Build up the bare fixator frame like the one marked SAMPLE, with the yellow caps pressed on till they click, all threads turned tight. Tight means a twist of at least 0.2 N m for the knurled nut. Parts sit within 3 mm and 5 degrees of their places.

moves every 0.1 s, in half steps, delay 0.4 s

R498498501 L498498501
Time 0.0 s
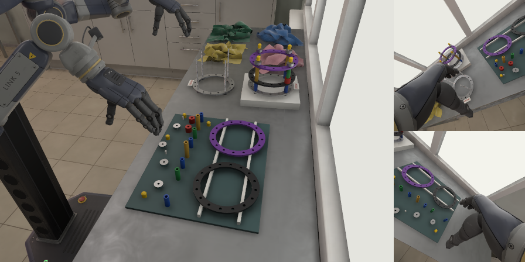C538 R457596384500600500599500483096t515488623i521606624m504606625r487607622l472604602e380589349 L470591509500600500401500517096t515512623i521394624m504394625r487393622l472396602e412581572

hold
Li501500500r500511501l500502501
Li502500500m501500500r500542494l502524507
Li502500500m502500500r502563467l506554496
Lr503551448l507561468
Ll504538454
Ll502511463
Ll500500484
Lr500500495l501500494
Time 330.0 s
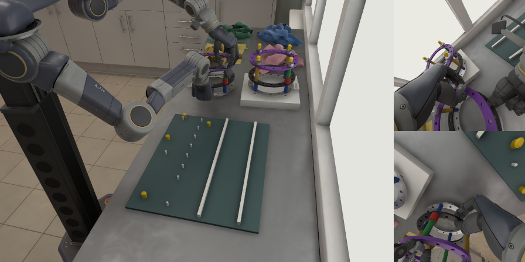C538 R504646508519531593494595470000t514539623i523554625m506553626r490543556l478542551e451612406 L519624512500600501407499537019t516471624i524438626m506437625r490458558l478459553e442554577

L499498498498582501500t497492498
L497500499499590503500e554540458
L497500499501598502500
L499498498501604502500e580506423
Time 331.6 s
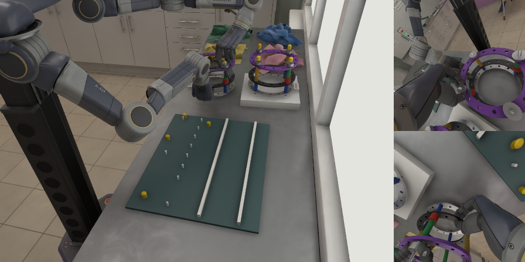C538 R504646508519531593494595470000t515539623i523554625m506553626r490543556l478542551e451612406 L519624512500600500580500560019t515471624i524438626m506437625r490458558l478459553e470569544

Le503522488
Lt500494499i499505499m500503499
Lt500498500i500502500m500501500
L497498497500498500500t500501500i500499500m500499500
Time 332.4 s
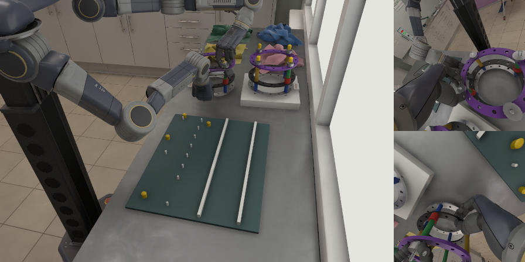C538 R504646508519531593494595470000t515539623i523554625m506553626r490543556l478542551e451612406 L520624512500600500580500561020t515471625i524437627m506437625r490458558l478459553e470573543

L496488500500436500500t500504500i500493499l500502503
L496496500500410500500i500496499r500503504
L496500500500396500500r500502504l501501503e430540586
L496498500500392500500i500501500
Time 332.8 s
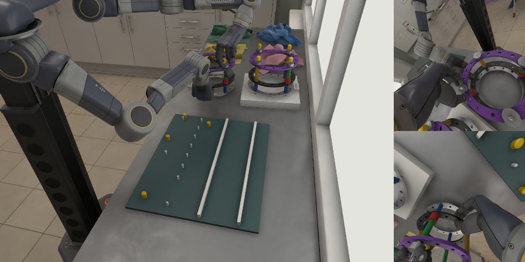C538 R504646508519531593494595470000t515539623i523554625m506553626r490543556l478542551e451612406 L520622512500600500571500570027t515475624i523433627m506433625r490458558l478459553e469573546

L497498497497392499500r500500502e423526570
L498498496497394499500r500500502l500500502
L497500497500402500500
L497498497500412500500e462492529
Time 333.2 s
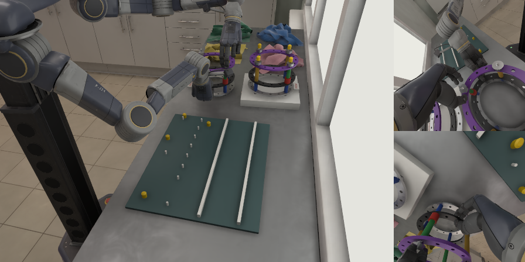C538 R504646508519531593494595470000t515539623i523553625m506552626r490543556l478542551e451612406 L520621513500600501511499599036t515478624i523427625m506428625r490461563l479461557e458580562

L497498497499416498500r500499501e476464525
L497498497497418499500
L497498497498418501500
L498500496500414500500
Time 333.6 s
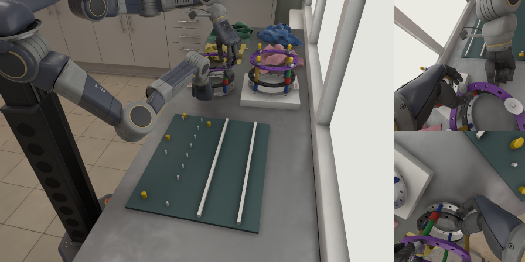C538 R504646508519531593494595470000t515539623i523554625m506553626r490543556l478542551e451612406 L519621513500600501439499579036t515478624i523428626m506428625r490461565l479461559e443584575

L498500496500412500500e543486473
L499498498500408500500
L499498498500400500500e570490444
L499498498500394500500
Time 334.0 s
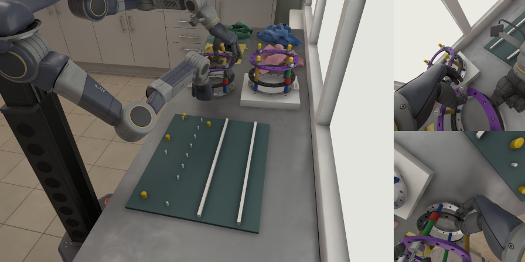C538 R504646508519531593494595470000t515539623i523554625m506553626r490543556l478542551e451612406 L519621513500600500404500528036t515478624i523428626m506428625r490460566l479461559e440577578

L499498498500392500500e574502419
L497502497501390502500e571490411
L495502498502390504500e562462415
L495502498501402502500e549446425
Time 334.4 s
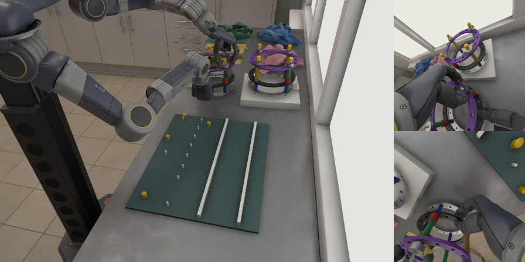C538 R504646508519531593494595470000t515539623i523554625m506552626r490543556l478542551e451612406 L519621512500600499409500458036t515478624i523428626m506428625r490460566l479461559e451575570

L497508497500430500500e531454446
L497512499500458500500e519474464
L497506499e508490483
L497500499500496500500
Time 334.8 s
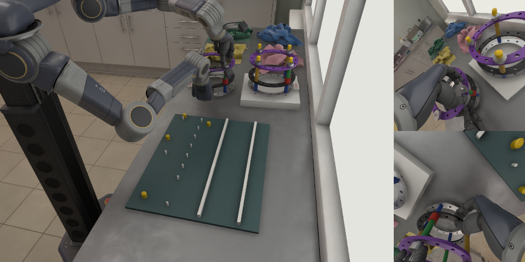C538 R504646508519531593494595470000t515539623i523554625m506553626r490543556l478542551e451612406 L519622512500600500468500405036t515478624i523428626m506428625r490460566l479461559e466572553

hold
hold
hold
hold
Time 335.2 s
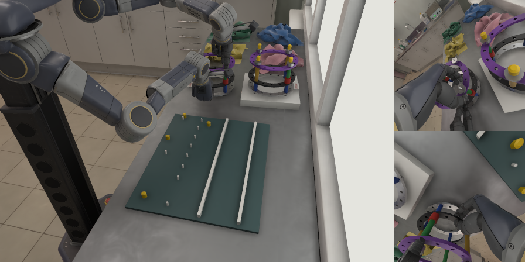C538 R504646508519531593494595470000t515539623i523554625m506553626r490543556l478542551e451612406 L519624512500600500495500400036t515478624i523428626m506428625r490460566l479461559e470565545

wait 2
Lt500495500i500506500m500505500
hold
Lt500495500i500506500m500505500
Lt500495500i500506500m500505500
Lt500496500i500506500m500505500
Lt500495500i500506500m500505500
Lt500498499i500502499m500501499
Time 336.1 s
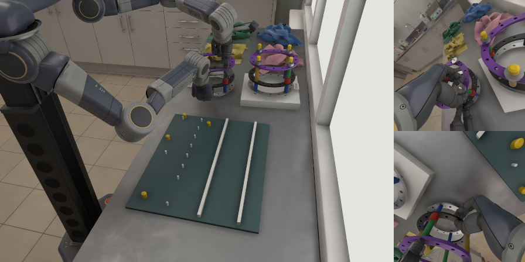C538 R504646508519531593494595470000t515539623i523554625m506553626r490543556l478542551e451612406 L519624512500600500495500400028t515475624i523432626m506432625r490460566l479461559e470565545

Lt500494498i500504498m500502498r500500499l500500499
L497498499500514500500t500492497i499504498m500503498r500500497l501500497e499486503
L497498499500554500500t500492498e485464530
L497498499500588500500r500500497e467458560
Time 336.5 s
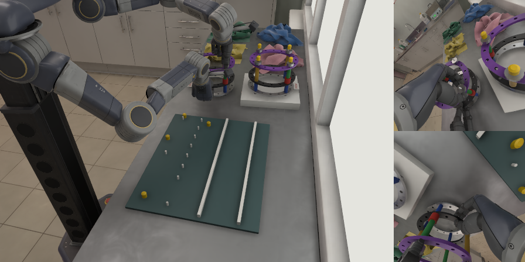C538 R504646508519531593494595470000t515539623i523554625m506553626r490543556l478542551e451612406 L519624512500600500495500400020t515472625i524437626m506436626r490460566l479461559e470565545

L496498500500602500500r500500497l500500498
L496498500500606500500t500493499l500500498
L497498499500606500500r500500497l500499498
L497498499499604498500e432502575
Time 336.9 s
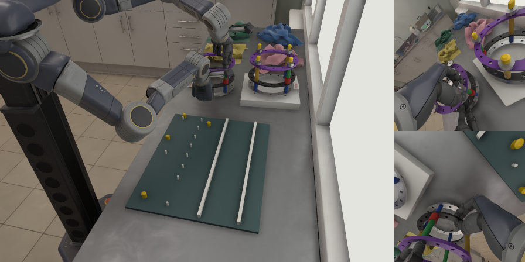C538 R504646508519531593494595470000t515539623i523554625m506553626r490543556l478542551e451612406 L520624512500600500468500405020t515471624i524437625m506436625r490460563l479461557e468561548

L497498499499600498500
L498498501500594500500r499499499l500499499e439504552
L498498501498584501500
L500498500497576499500
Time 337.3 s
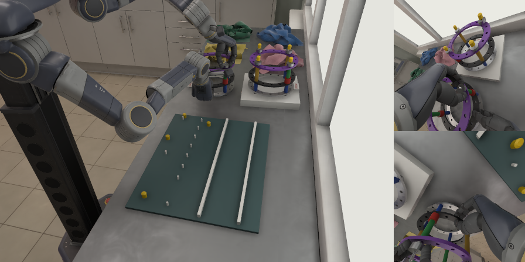C538 R504646508519531593494595470000t515539623i523554625m506553626r490543556l478542551e451612406 L519624512499600500410499457020t516471625i524437625m506436625r491460560l479461554e457558565

L500498500499570498500r500498499
L500498500499568498500
L500498500500568500500e499542503
L499498498500570500500e510538493
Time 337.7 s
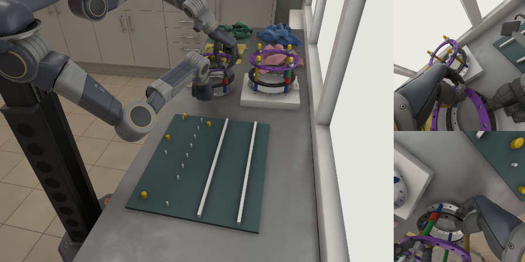C538 R504646508519531593494595470000t514539623i523554625m506553626r490543556l478542551e451612406 L519624512499600500403499524020t516471625i524437625m506436625r490459559l478459553e444558577

L499498498500576500500
L499498498500584500500e538540471
L497498499500592500500
L499498498500600500500
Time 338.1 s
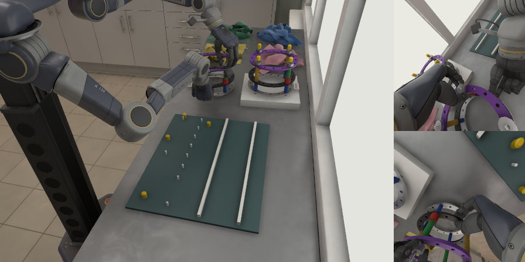C538 R504646508519531593494595470000t515539623i523553625m506552626r490543556l478542551e451612406 L519624512500600500428500569020t516471625i524437625m506436625r490458558l478459553e440565579

L498498496500606500500e580498423
L497498497502608499500
L497498497502606499500
L497498497503606501500e574478382
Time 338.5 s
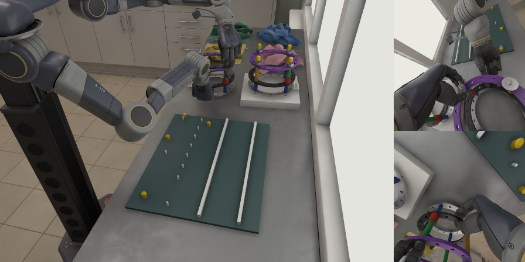C538 R504646508519531593494595470000t515539623i523554625m506552626r490543556l478542551e451612406 L519624513500600500484500599020t516471625i524437626m506437625r490458558l478459553e448573574

L497498497503584501500
L497496497503540501500
L495496498503510501500t498493498i499506499m500501500
hold
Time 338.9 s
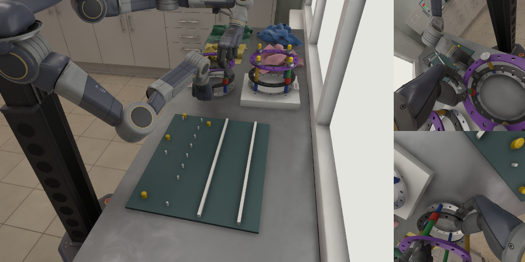C538 R504646508519531593494595470000t515539623i523554625m506553626r490543556l478542551e451612406 L520624512501600499560501580020t516471625i524436626m506437625r490458558l478459553e464572556

Lt497495499i500505499r500501501
Lm500501500
Lt499496499l500500501
L495498498r500500501
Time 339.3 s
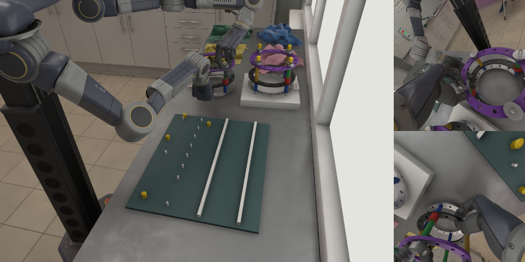C538 R504646508519531593494595470000t515539623i523554625m506553626r490543556l478542551e451612406 L520624512500600499580500560020t516471625i524436626m506437625r490458558l478459553e470570544

hold
hold
Lt500496499i499503499
L496498500500498500500t500499500i500501500m500501500
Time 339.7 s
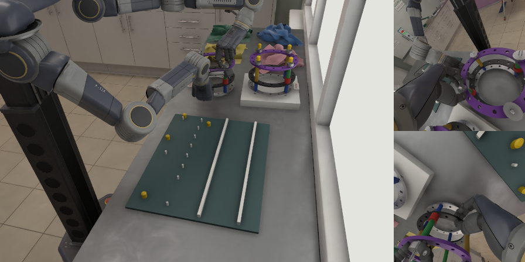C538 R504646508519531593494595470000t515539623i523554625m506553626r490543556l478542551e451612406 L519624512500600500580500561020t514471625i525436626m506436626r490459559l478459554e470569544

L496494500500494500500t500501500i500499500m500499500
L495490498500488500500t500502500i500498500m500498500
L497486497500478500500t500503500i500496500m500496500
L497484499500464500500t500504500i500495500m500495500
L496490500502434499500t501505500i500493500m500493500r500500502l500500502e463508566
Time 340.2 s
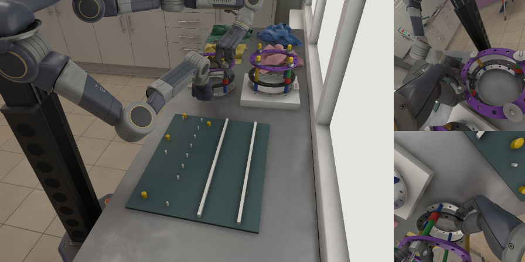C538 R504646508519531593494595470000t515539623i523554625m506553626r490543556l478542551e451612406 L519624512500600500579500562021t514472625i524436626m506436626r490458560l478459554e470570544

L496496500502406499500m500495500r500502503e438510594
L496498500499394498500r500502504
L497498499497392499500l500500502e421510586
L498498496497392499500i499500500r500500502
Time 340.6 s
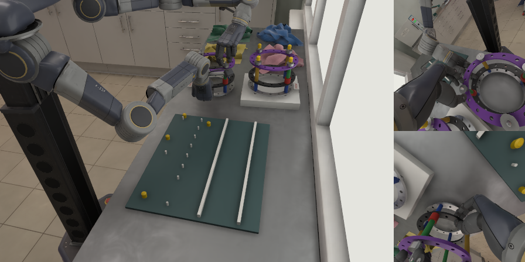C538 R504646508519531593494595470000t515539623i523554625m506553626r490543556l478542551e451612406 L519621512500600500562500578029t514476625i524432626m506432626r490458560l478459554e468570549

L497498497499396498500r500500502e433476557
L497498497499408498500r500499502l501501502e452448540
L497498497499420498500
L497498497500426500500e488426503
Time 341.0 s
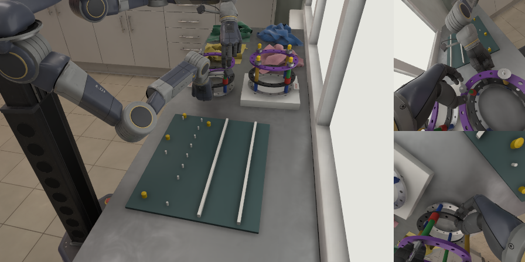C538 R504646508519531593494595470000t515539623i523554625m506553626r490543556l478542551e451612406 L519621513499600501488499599036t515479625i524427626m506428626r490460564l478459557e452572569

L498498496498430501500
L497500497497432499500e506458489
L496500495500434500500e512500493
L497498497500430500500
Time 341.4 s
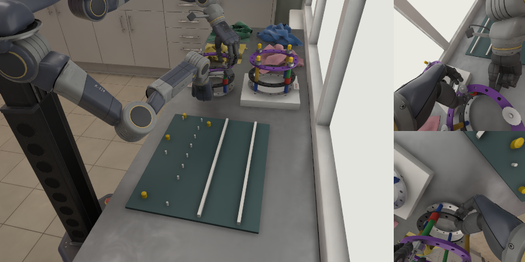C538 R504646508519531593494595470000t515539623i523554625m506552626r490543556l478542551e451612406 L519621512500600501429500570036t515479625i523428626m506428626r490460566l479460559e441562579

L499498498500422500500
L501498497500416500500
L501498497500406500500
L499498498500398500500e573502430
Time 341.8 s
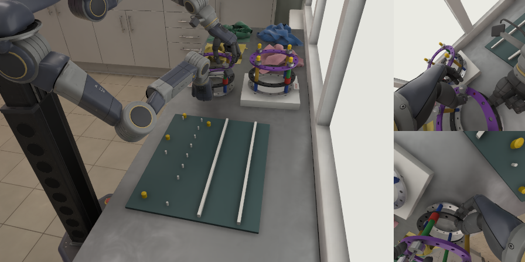C538 R504646508519531593494595470000t515539623i523554625m506552626r490543556l478542551e451612406 L519622512499600500404499526036t515479625i523428626m506428626r490460566l479460559e441553577

L497498499500392500500
L497498499500392500500e568514415
L497500497501392502500
L497502497501398502500e548510419
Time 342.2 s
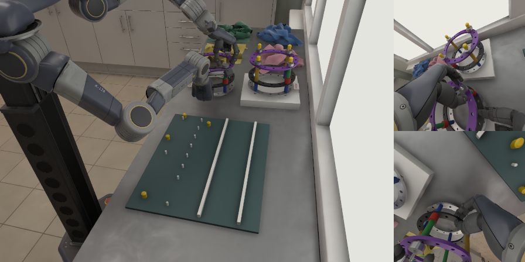C538 R504646508519531593494595470000t515539623i523554625m506553626r490543556l478542551e451612406 L519622512500600499408499461036t515479625i523428626m506428626r490460566l479460559e451552569

L495510498501424502500e535500433
L495512498501452502500e520506459
L495510498501478502500
L497504499500494500500
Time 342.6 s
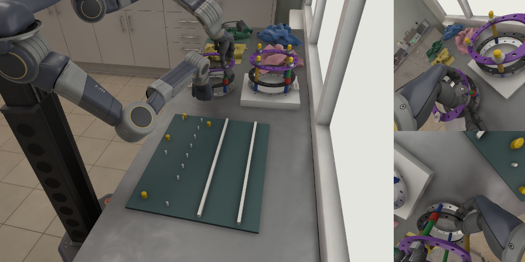C538 R504646508519531593494595470000t515539623i523553625m506552626r490543556l478542551e451612406 L519622512501600499465499407036t515479625i523428626m506428626r490460566l479460559e465555553

hold
hold
Lt500494500i500507500m500506500
hold
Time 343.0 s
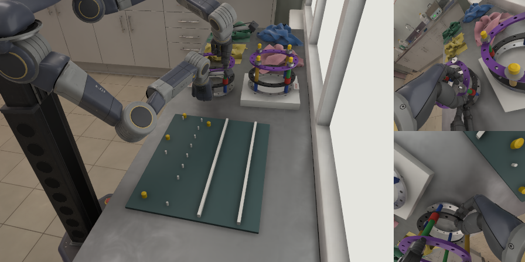C538 R504646508519531593494595470000t515539623i523554625m506553626r490543556l478542551e451612406 L519624512500600500495500400036t515479625i523428626m506428626r490460566l479460559e470556543

Lt500494500i500507500m500506500
Lt500495499i500507499m500506499
Lt500495500i500507500m500506500
Lt499500500i500502500m500506500
Lt500496499i500503499m500501499
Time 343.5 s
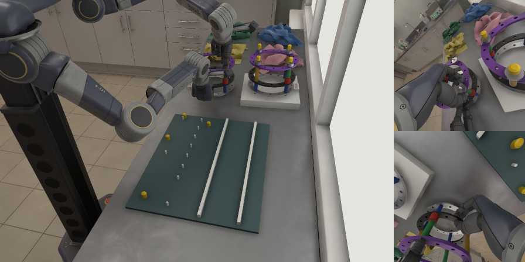C538 R504646508519531593494595470000t515539623i523554625m506553626r490543556l478542551e451612406 L519624512500600500495500400027t515475625i524433626m506432626r490460566l479460559e470556543

Lt501493498i499504498m500502498r500500497l500500498
L497498497500510500500i499503498m500501498
L497498499500548500500t500496499i499502499r500500497l500500497
L497498499500588500500i500503499r500500497e469472554
L497496499500604500500l500499498
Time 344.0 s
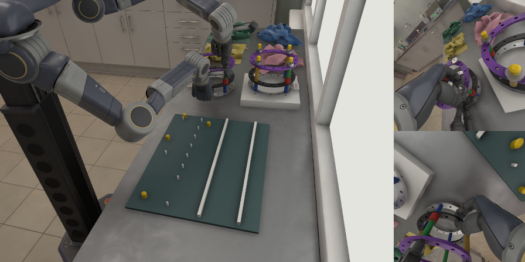C538 R504646508519531593494595470000t515539623i523554625m506553626r490543556l478542551e451612406 L519624512500600500495500400021t515473625i524437626m506437626r490460566l479460559e470556543

L497496499499604498500t499496499r500499498e447476575
L497498499499604498500l500500499
L497498499500604500500t500494498i499504499m500503499r500499498l500500499
L497498499500602500500t500493498l500500498e434526574
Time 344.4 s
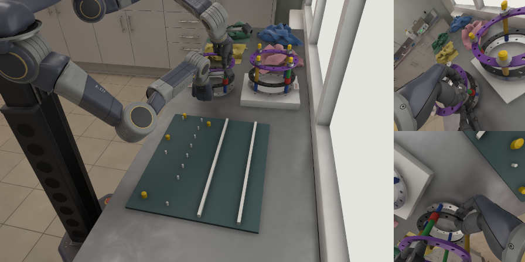C538 R504646508519531593494595470000t515539623i523554625m506553626r490543556l478542551e451612406 L519624512500600500461500408020t516472624i524437625m506436625r490460562l479460556e466553550

L497498499499596498500
L497498499499584498500t499494499i499505499r499499499
L497498499500574500500
L499498498500568500500
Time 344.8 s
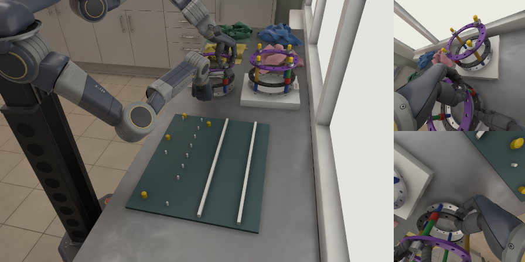C538 R504646508519531593494595470000t515539623i523554625m506553626r490543556l478542551e451612406 L519624512499600500407499464020t516471624i524437625m506436625r490459560l478460555e453550567

L499498498497566499500
L498498501498566501500e496546506
Re503498501 L498498501500566500500e507544497
L499498498500572500500
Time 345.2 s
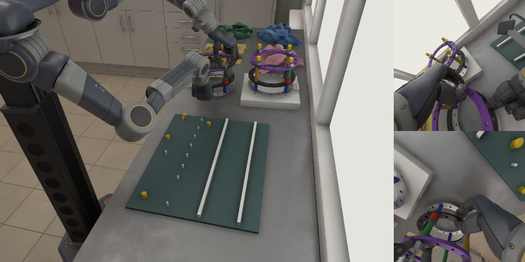C538 R504646508519531593494595470000t514539623i523554625m506553626r490543556l478542551e451612406 L519624512500600501404500529020t516471624i524437626m506436625r490458559l478460553e442554577

L499498498500582500500
L497498497500590500500e547542463
L497498497502598499500
L497498497502604499500e576506429
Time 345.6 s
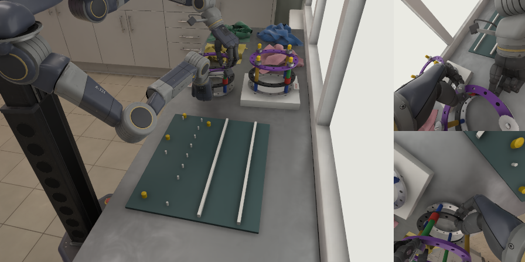C538 R504646508519531593494595470000t514539623i523554625m506553626r490543556l478542551e451613406 L519624512500600500430500571020t515471624i524437626m506436625r489458559l478460553e441563579

L497498497500606500500
L497498499502606499500e583486398
L497498497502606499500
L497498497502594499500
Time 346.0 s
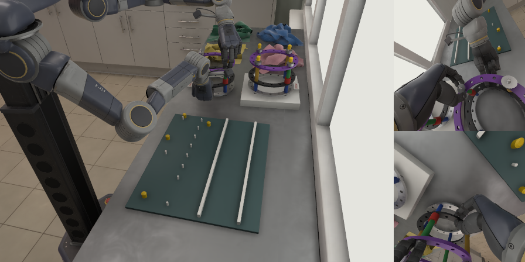C538 R504646508519531593494595470000t515539623i523553625m506552626r490543556l478542551e451612406 L519624512500600500489500599020t515471624i524437626m506436625r489458559l478460553e450573571

L497496497502554499500
hold
hold
hold
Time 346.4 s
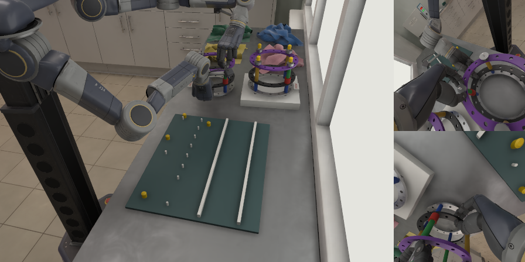C538 R504646508519531593494595470000t514539623i523553625m506552626r490543556l478542551e451611406 L519624512500600499563501577020t515472624i524438626m506436625r489458559l478460553e466571551

hold
hold
L498498501
hold
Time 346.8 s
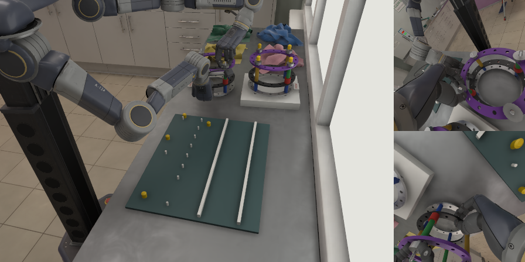C538 R504646508519531593494595470000t515539623i523554625m506553626r490543556l478542551e451612406 L519624512500600499580501560020t516472624i524438626m506437625r489458559l478460553e470570544

hold
Li500504499m500502500
L496496500500498500500t500497500i500502500m500501500
L496494500500494500500t500501500i500499500m500500499
L496490500500488500500t500502500i499498500m500499500
L496486500500478500500t500503500i499497500m500497500e494492518
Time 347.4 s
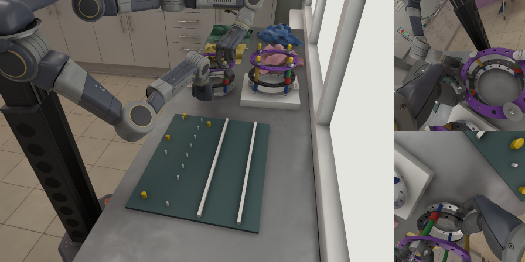C538 R504646508519531593494595470000t515539623i523553625m506553626r490543556l478542551e451611406 L519624512500600500580500560020t515471624i524437626m506436625r489458559l478460553e470570544

L497484499500464500500t500504500i500496500m500496500
L497490499502434499500t500505500i500493500m500494500r500500502l500500502
L497496497499406498500r500501504l501502503e441516592
L496498500499394498500l501502503
